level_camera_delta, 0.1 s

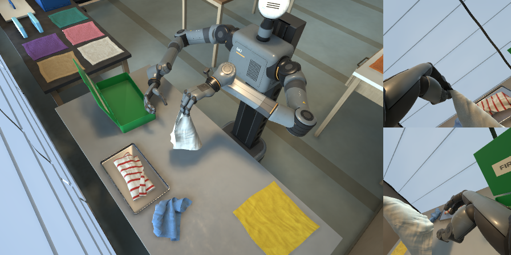R -138 902 816, 60 26 -75, -78 0 -62, 51, tips 17 13 124, 27 80 124, 6 80 125, -16 80 121. L -11 723 637, -45 82 -35, 65 57 50, 0, tips 14 -41 124, 24 -48 124, 6 -49 125, -13 -48 120. Base. Camera 1106, 2 80 60, 100 -3 0

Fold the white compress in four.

Rt500500500i500500500m500500500r500500501 Lt508462479i498523488m500513493r500499500 B500500500
